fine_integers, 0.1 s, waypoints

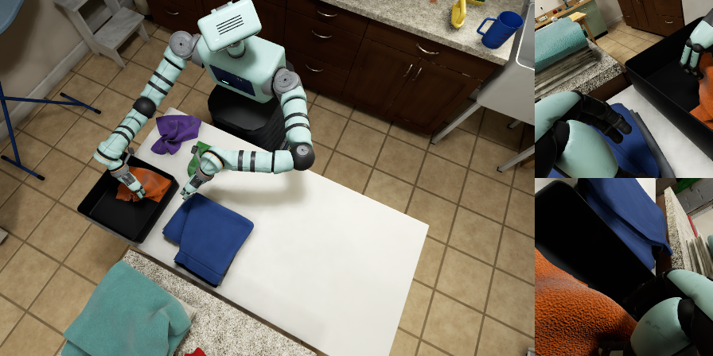R 682 -135 875, 16 -4 -99, 33 94 1, 23, tips 13 21 104, 17 56 105, 4 57 105. L 589 59 944, -3 -37 -93, -100 8 0, 45, tips 13 -10 105, 18 -68 106, 3 -68 106. Base. Camera 811 487 2014, -34 -16 -93, -45 89 1
68220,-13453,87526,4950,29353,-215,2250,1287,2138,10435,1704,5610,10535,375,5686,10505,58903,5912,94376,19218,-20842,3753,4536,1276,-1036,10463,1756,-6821,10556,332,-6843,10576,0,0,0

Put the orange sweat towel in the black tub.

68122,-11644,85531,3421,29470,-268,2098,1278,2280,10380,1807,5532,10534,370,5616,10450,58877,5898,94384,19237,-20949,3684,4521,1177,-1014,10426,1808,-6841,10465,337,-6849,10572,59,-14,6
